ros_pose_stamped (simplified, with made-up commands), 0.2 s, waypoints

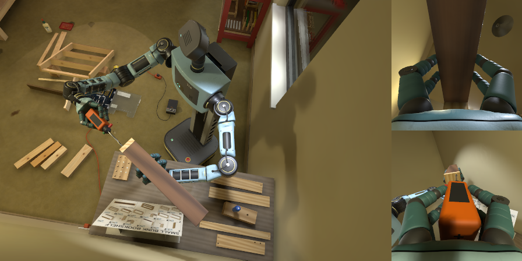R 575 -5 569, -10 99 10, 96 12 -26, 33, tips 19 -23 129, 19 27 131, -19 24 131, -19 -25 131. L 523 282 599, 15 -10 98, -98 -15 14, 56, tips 20 35 130, 19 -37 131, -19 -37 131, -19 35 131. Base. Camera 577 520 1441, -31 -27 -91, -78 63 8
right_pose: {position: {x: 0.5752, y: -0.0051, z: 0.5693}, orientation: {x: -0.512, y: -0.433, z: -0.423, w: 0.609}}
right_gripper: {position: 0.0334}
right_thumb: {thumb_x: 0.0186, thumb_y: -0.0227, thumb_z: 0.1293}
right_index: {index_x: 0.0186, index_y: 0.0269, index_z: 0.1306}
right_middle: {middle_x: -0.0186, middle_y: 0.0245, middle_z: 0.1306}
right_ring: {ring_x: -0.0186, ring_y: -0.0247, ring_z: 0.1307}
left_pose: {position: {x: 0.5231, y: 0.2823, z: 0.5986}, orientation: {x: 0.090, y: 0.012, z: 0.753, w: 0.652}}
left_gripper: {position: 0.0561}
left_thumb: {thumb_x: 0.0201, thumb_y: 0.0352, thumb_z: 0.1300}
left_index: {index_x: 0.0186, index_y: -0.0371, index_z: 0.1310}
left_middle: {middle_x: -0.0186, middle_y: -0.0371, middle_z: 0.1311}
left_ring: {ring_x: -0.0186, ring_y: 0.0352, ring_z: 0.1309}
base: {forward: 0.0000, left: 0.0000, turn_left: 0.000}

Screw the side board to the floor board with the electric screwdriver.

right_pose: {position: {x: 0.5716, y: 0.0051, z: 0.5707}, orientation: {x: -0.510, y: -0.436, z: -0.418, w: 0.612}}
right_gripper: {position: 0.0189}
right_thumb: {thumb_x: 0.0180, thumb_y: 0.0169, thumb_z: 0.1040}
right_index: {index_x: 0.0186, index_y: -0.0303, index_z: 0.0836}
right_middle: {middle_x: -0.0146, middle_y: -0.0298, middle_z: 0.0837}
right_ring: {ring_x: -0.0186, ring_y: 0.0302, ring_z: 0.0837}
left_pose: {position: {x: 0.5232, y: 0.2745, z: 0.5987}, orientation: {x: 0.095, y: 0.006, z: 0.747, w: 0.658}}
left_gripper: {position: 0.0416}
left_thumb: {thumb_x: 0.0191, thumb_y: -0.0089, thumb_z: 0.1102}
left_index: {index_x: 0.0176, index_y: 0.0258, index_z: 0.0900}
left_middle: {middle_x: -0.0196, middle_y: 0.0258, middle_z: 0.0900}
left_ring: {ring_x: -0.0196, ring_y: -0.0258, ring_z: 0.0899}
base: {forward: -0.0001, left: -0.0001, turn_left: -0.001}
